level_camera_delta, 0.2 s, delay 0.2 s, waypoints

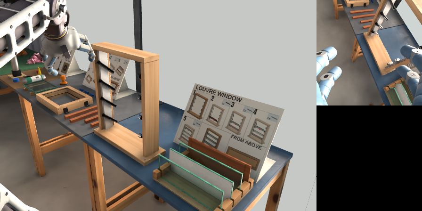R -262 198 765, -8 66 74, 89 -28 36, 98, tips 18 -58 147, 18 56 147, -18 56 147, -18 -56 147. Camera 676, 0 41 91, 100 0 0

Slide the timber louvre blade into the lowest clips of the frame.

R608530550475500477474t500511500i500482500m500482500r500518500
